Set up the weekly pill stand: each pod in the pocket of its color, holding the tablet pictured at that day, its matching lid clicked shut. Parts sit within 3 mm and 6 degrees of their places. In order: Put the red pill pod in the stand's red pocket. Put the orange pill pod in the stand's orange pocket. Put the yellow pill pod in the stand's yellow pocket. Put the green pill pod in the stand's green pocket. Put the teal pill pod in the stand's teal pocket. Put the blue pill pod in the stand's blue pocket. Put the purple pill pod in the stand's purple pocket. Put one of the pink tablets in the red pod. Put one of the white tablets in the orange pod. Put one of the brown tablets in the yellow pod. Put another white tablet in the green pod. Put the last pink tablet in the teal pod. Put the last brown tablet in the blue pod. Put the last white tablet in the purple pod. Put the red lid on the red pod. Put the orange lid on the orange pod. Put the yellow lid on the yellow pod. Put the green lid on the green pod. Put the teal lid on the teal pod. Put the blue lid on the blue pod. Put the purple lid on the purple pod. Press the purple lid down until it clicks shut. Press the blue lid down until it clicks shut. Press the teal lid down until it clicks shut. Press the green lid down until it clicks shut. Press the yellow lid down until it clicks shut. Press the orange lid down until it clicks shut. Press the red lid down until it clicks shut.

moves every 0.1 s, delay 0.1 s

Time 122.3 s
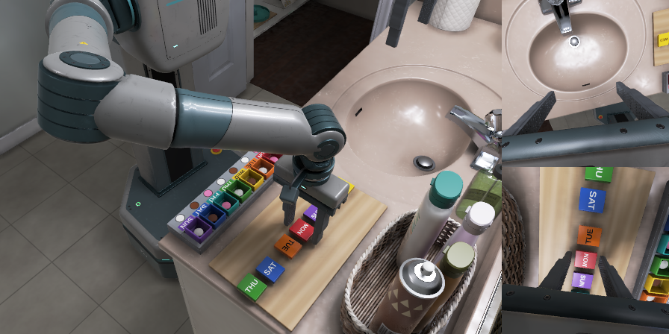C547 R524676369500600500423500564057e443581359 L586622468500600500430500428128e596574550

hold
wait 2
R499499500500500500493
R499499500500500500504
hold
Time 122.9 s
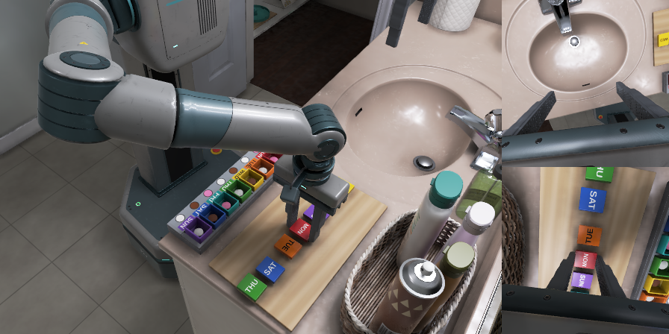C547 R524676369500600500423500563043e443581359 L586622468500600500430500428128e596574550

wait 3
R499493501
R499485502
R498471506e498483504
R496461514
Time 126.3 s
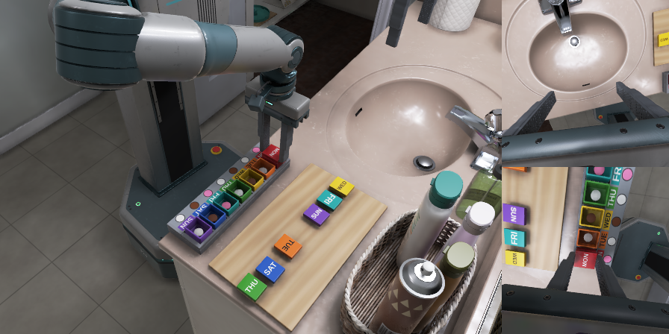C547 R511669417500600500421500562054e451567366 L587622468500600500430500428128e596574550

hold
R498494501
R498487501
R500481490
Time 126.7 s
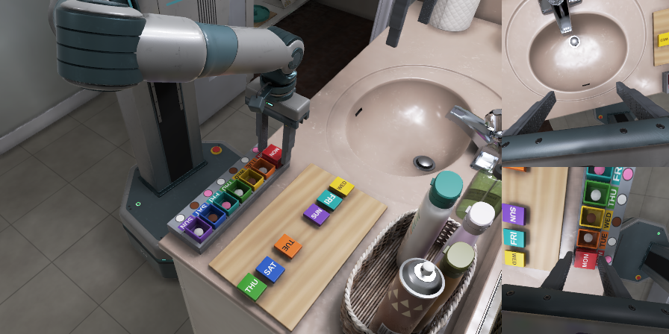C547 R511668417500600500421500562054e451566366 L587622468500600500430500428128e596574550

R502479471
R503483451500501500500e472501489
R504490439e471507487
R504495433500501500503e473511487
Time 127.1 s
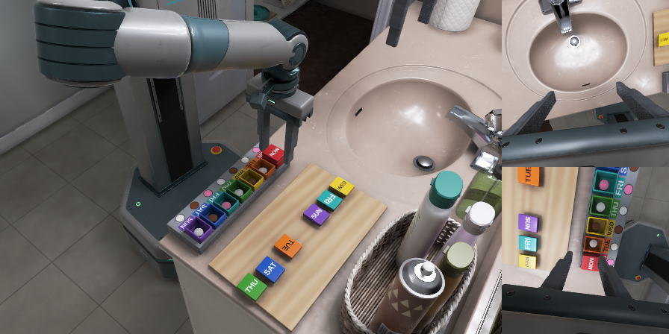C547 R512662406500600500422500562054e442566363 L587622468500600500430500428128e596574550

R505498432500501500500e478514488
R505499432e482515489
R505501432499502500500e487515491
R504506434e493518492
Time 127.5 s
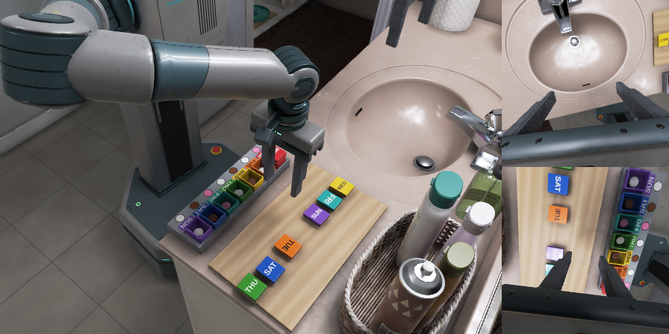C547 R514661378500600501422499563057e435571359 L586622468500600500430500428128e596574550

R504515439e498520493
R503521453e501521494
R502523472e504517496
R500518489e505512498
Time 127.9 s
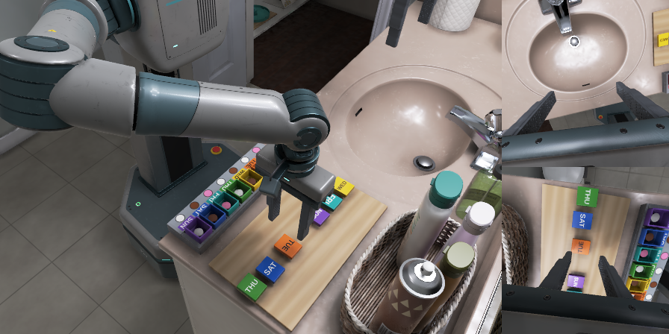C547 R516667361500600501423499564057e434577357 L586622468500600500430500428128e596574550

hold
hold
R500500501
hold
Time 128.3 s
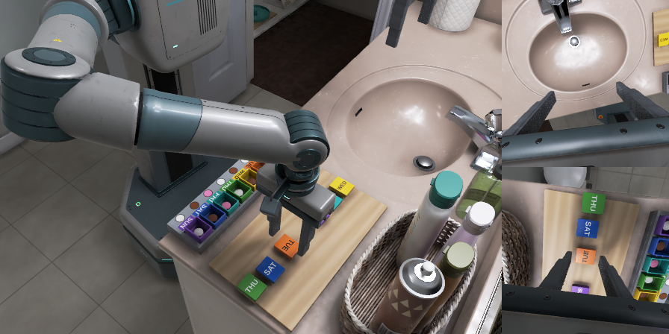C547 R516670360500600500423500564057e434578357 L586622468500600500430500428128e596574550

hold
hold
R499504501
R499508502
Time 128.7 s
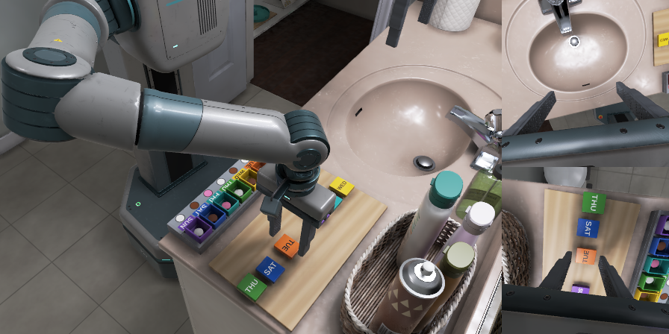C547 R516671360500600500423500564057e434579357 L586622468500600500430500428128e596574550

R499512502500501500500
R499512501
R499509501
hold
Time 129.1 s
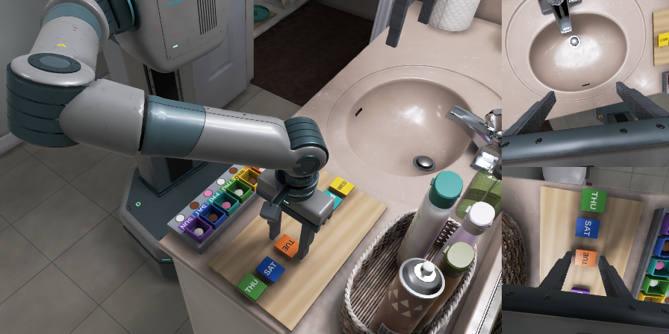C547 R516675360500600500424500565057e435581356 L586622468500600500430500428128e596574550

hold
hold
R499499500500500500480
hold
hold
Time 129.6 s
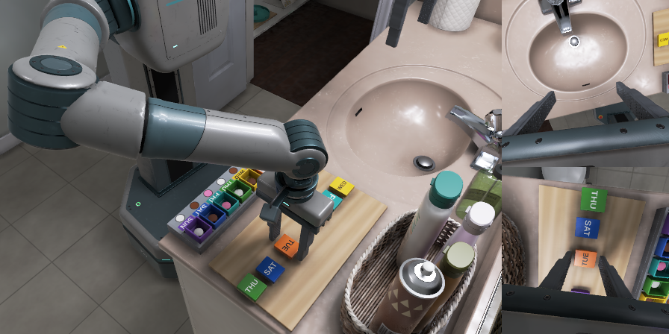C547 R516676360500600500424500565043e435581356 L586622468500600500430500428128e596574550

hold
hold
R500499501500500499493
R500499501500500499504
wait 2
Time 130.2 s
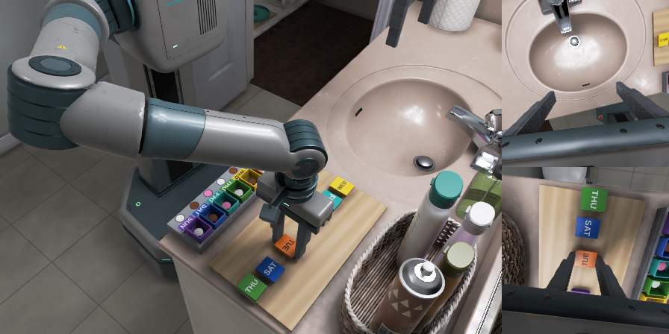C547 R516676360500600500424500565043e435581356 L586622468500600500430500428128e596574550

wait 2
R499493500
R498485501
R497470506
R496461515500499500500
R492461532e496476506
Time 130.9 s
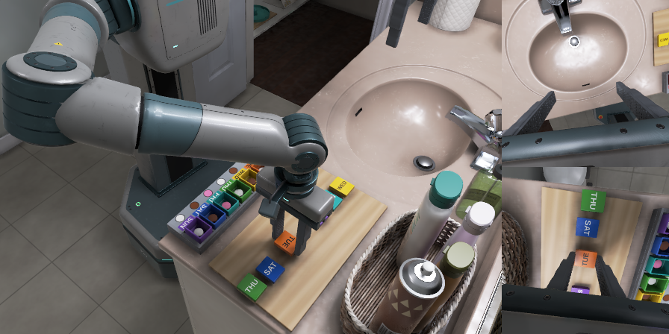C547 R516669361501600500424501565043e433577357 L586622468500600500430500428128e596574550

R488470549500499501500e498476507
R485482561500499501500e501479507
R484491566501498501500e505483507
R483497567
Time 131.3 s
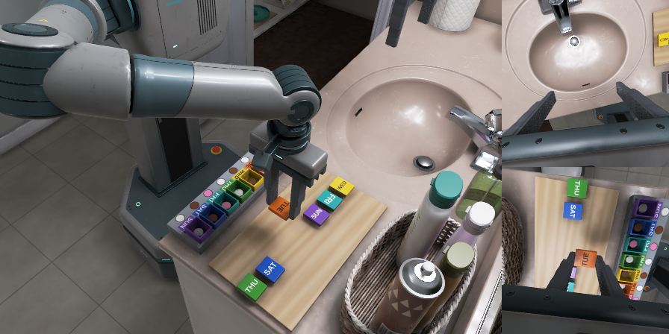C547 R512660378500600499423501563043e432569359 L586622468500600500430500428128e596574550

R483501567
R485503563501499500500
R487506556e519493508
R491510539
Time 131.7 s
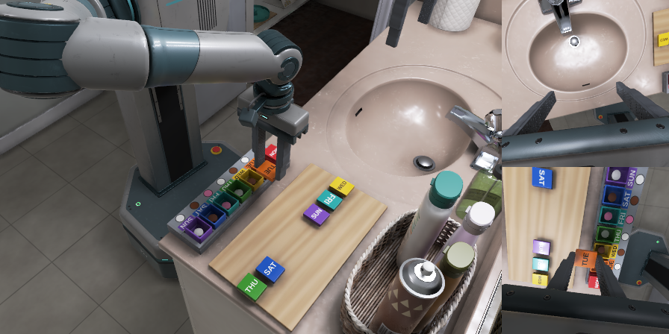C547 R506660401500600499422501562043e437565362 L586622468500600500430500428128e596574550

R494513521
R497510508
hold
hold
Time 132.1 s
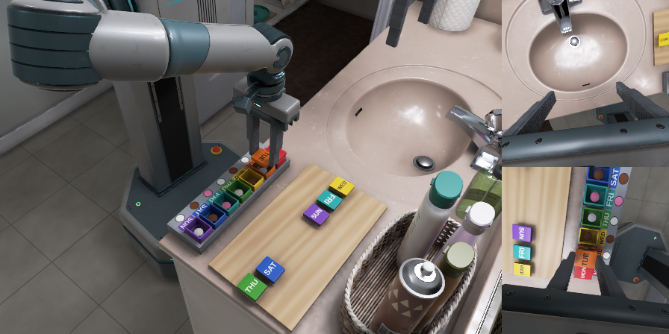C547 R505664408500600500422500562043e440565363 L587622468500600500430500428128e596574550

hold
hold
R499503500
R499507500
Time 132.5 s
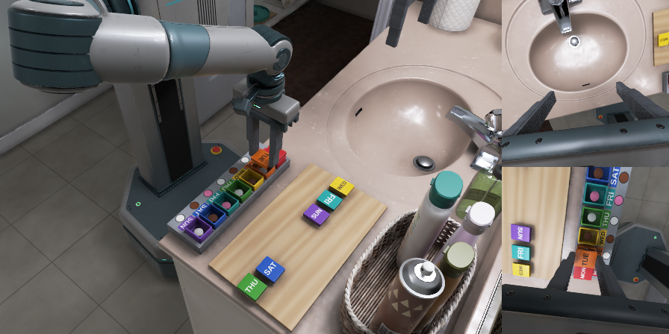C547 R505664409500600500422500562043e440565363 L586622468500600500430500428128e596574550

R499510500
R499509500
R499508500
R499507501
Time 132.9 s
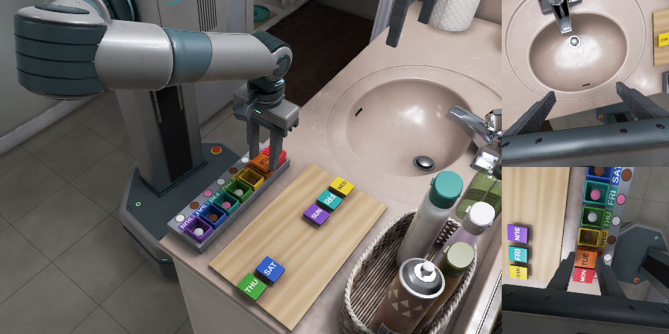C547 R505668408500600500422500562043e441568362 L587622468500600500430500428128e596574550

hold
R499502500
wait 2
R499501500500499500511
hold
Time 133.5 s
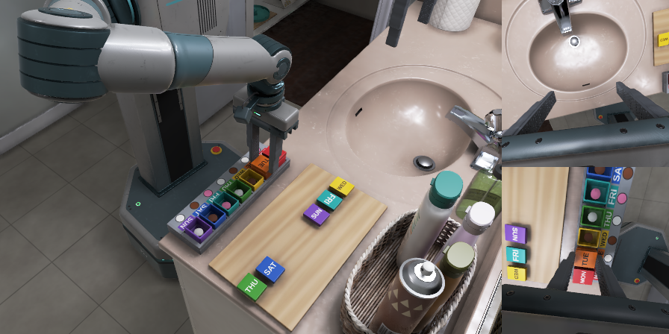C547 R505669409500600500422500562043e442568362 L586622468500600500430500428128e596574550

hold
hold
R498494500
R499487500
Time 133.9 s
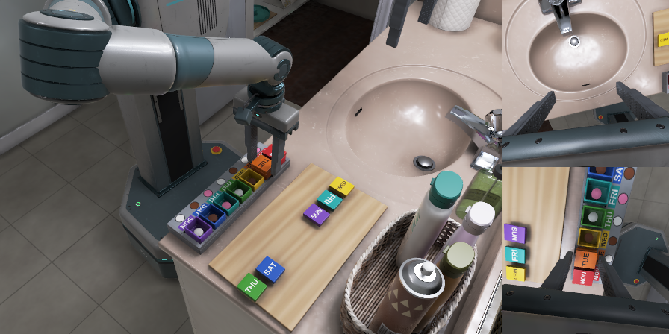C547 R505669409500600500421500561054e441568362 L587622468500600500430500428128e596574550

R509481498
R527480494500501500500e514491508
R546483489
R559489486500501500500
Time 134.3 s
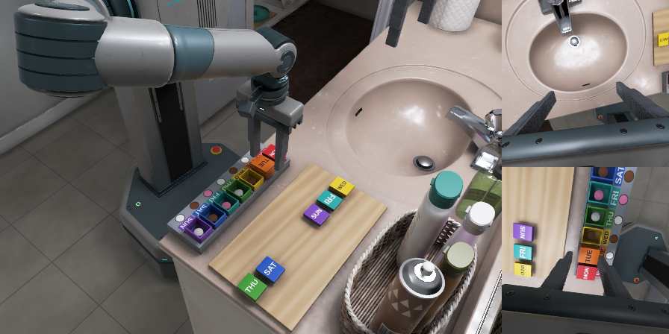C547 R510663407500600500421500562054e445565364 L586622468500600500430500428128e596574550

R564496485500501500503
R565500484500502499500
R563506484e546517518
R558514485499501499500
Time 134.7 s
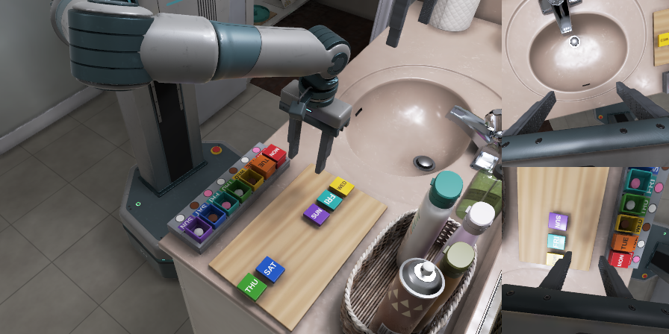C547 R533662402499600501422499563057e460570370 L587622468500600500430500428128e596574550

R544521489
R526523494
R510519497
hold
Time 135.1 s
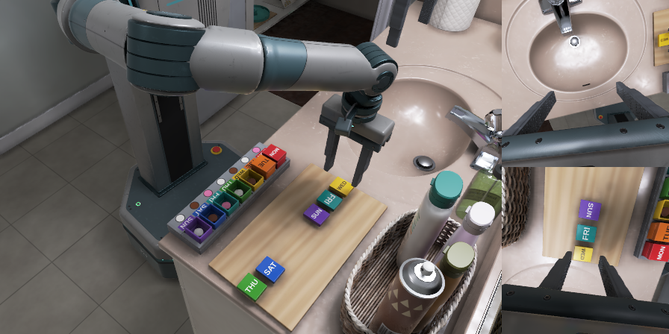C547 R548669398499600500423499563057e470577374 L587622468500600500430500428128e596574550

hold
R498500500
hold
hold
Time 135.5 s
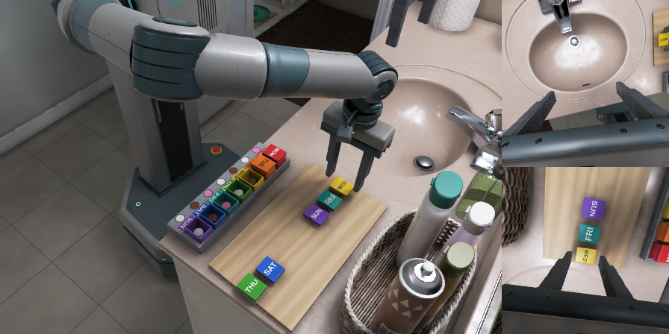C547 R548671398500600500423500563057e470577374 L586622468500600500430500428128e595574550

R499504500500501500500
R499509500
R499513500
R499512500
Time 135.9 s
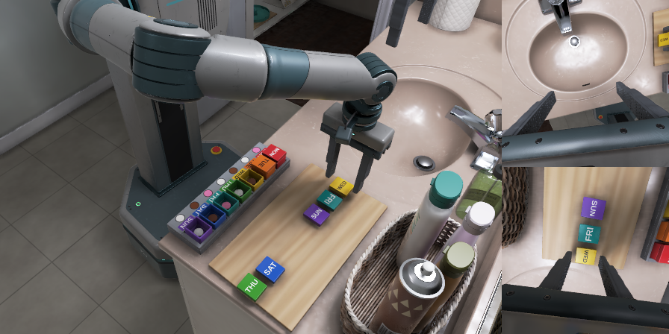C547 R548673398500600500423500564057e471579374 L587622468500600500430500428128e596574550

R498509500
hold
R498501500
hold
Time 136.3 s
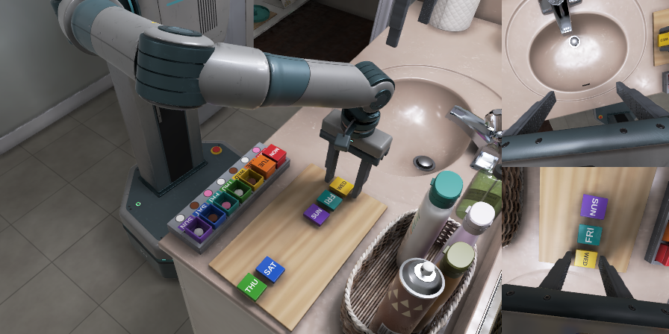C547 R548676398500600500423500564057e471580373 L587622468500600500430500428128e596574550

R499499500500501499480
hold
R499499500
hold
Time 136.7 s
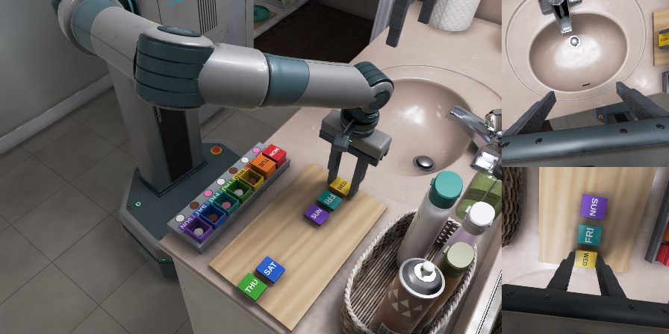C547 R548676398500600500424500565043e471580373 L587622468500600500430500428128e596574550

R499499500500500500493
R499499500500500500504
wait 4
R498493500
R497484500
R492470501500499500500
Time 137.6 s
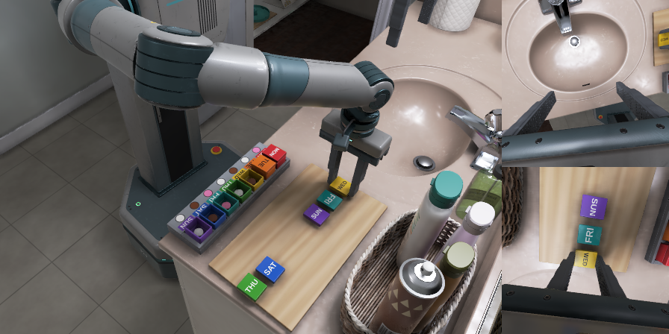C547 R548674398500600500424500565043e470579373 L587622468500600500430500428128e596574550

R484460501
R466461502e471473491
R449469503500499501500e460474486
R436482503e451480481
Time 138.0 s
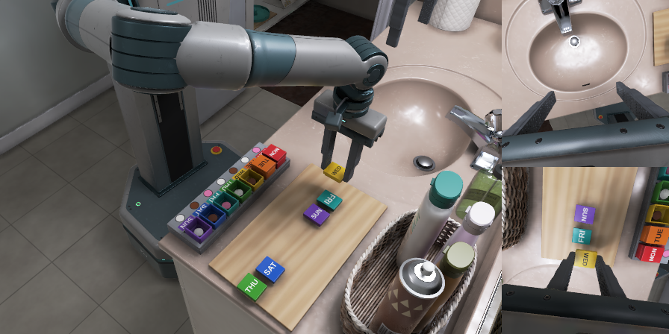C547 R538661399501600499423501564043e461570370 L587622468500600500430500428128e596574550

R431491503501499501500e448487480
R430498503501499501500e448492481
R431501504501498501500e448495483
R435504504
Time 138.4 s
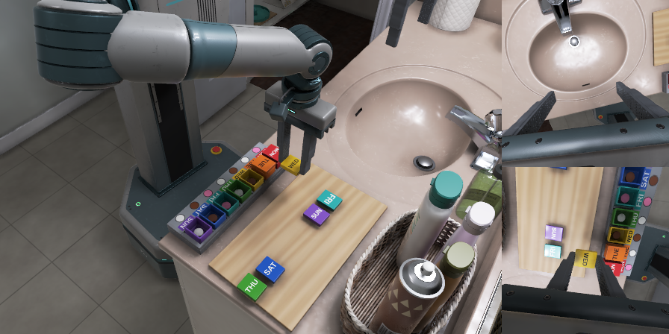C547 R514659400501600500422501562043e442565363 L586622468500600500430500428128e596574550

R441507504
R459512503
R477514502
R492511500
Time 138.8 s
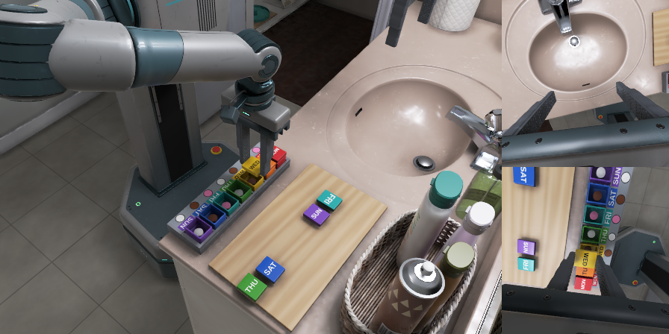C547 R498663400500600500421500562043e430567359 L586622468500600500430500428128e596574550

hold
hold
R499499501
hold
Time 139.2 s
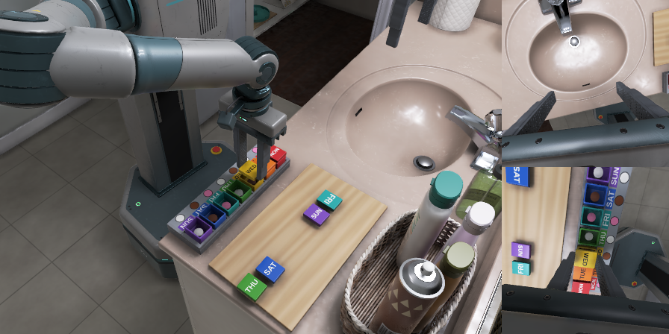C547 R498664400500600500422500562043e430568359 L586622468500600500430500428128e596574550

hold
hold
R499503500
R499507500
R499509501
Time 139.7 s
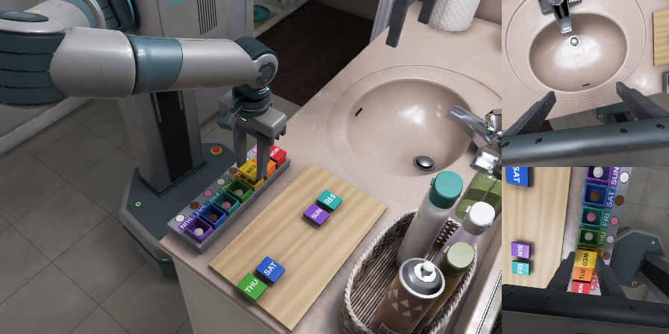C547 R498666400500600500422500562043e430568359 L586622468500600500430500428128e596574550

R500509501
R499508501
R499507500
hold
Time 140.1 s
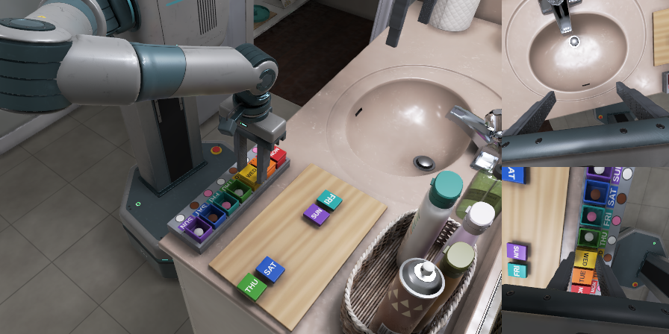C547 R498669400500600500421500562043e431570358 L587622468500600500430500428128e596574550

hold
R499501500
hold
hold
R499501500500500500511
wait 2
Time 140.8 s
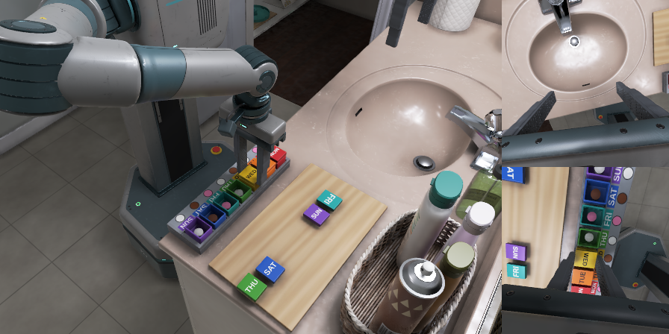C547 R498669400500600500421500562054e431571358 L586622468500600500430500428128e596575550

hold
R499496501
R499490501e499493502
R499484494e494491502
